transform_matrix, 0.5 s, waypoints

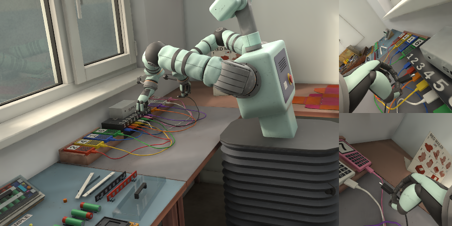R 516 -304 68, 11 -1 -99, -8 -100 0, 0, tips 15 33 90, 16 46 92, 5 37 59. L 565 58 91, 12 1 -99, 8 -100 0, 0, tips 14 -30 91, 18 -42 92, 6 -37 59. Base. Camera -233 1386 573, 43 -85 -30, -90 -42 -8
right matrix: 0.990 -0.082 0.114 0.516 -0.081 -0.997 -0.011 -0.304 0.114 0.002 -0.993 0.068; gripper: 0.000; thumb: 0.015 0.033 0.090; index: 0.016 0.046 0.092; middle: 0.005 0.037 0.059
left matrix: 0.990 0.080 0.116 0.565 0.079 -0.997 0.010 0.058 0.116 -0.001 -0.993 0.091; gripper: 0.000; thumb: 0.014 -0.030 0.091; index: 0.018 -0.042 0.092; middle: 0.006 -0.037 0.059
base: 0.000 0.000 0.000

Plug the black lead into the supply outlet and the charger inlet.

right matrix: 0.990 -0.082 0.113 0.516 -0.081 -0.997 -0.011 -0.304 0.114 0.002 -0.993 0.068; thumb: 0.015 0.037 0.088; index: 0.016 0.042 0.089
left matrix: 0.953 0.291 0.088 0.564 0.290 -0.957 0.027 0.056 0.092 0.000 -0.996 0.094; thumb: 0.016 -0.035 0.089; index: 0.017 -0.037 0.089; middle: 0.006 -0.037 0.060
